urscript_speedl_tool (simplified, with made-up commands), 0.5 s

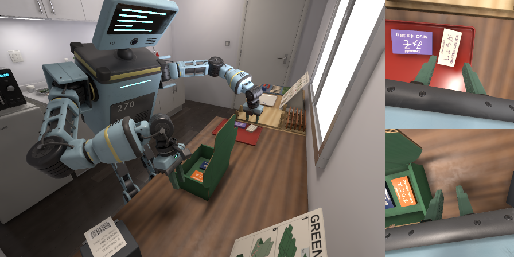R -46 449 425, 23 96 -13, -50 0 -86, 26. L 384 499 996, 20 95 26, 78 1 -62, 51. Base. Camera 586, 0 49 87, 100 0 0

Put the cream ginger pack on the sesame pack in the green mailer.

right: speedl(in_tool([0.000, 0.000, 0.000, 0.00, 0.00, 0.00]), a=5)
right: rq_move(196)
left: speedl(in_tool([0.006, -0.003, 0.134, 0.00, 0.00, 0.00]), a=5)
left: rq_move(128)
set_base([0.000, 0.000, 0.000])
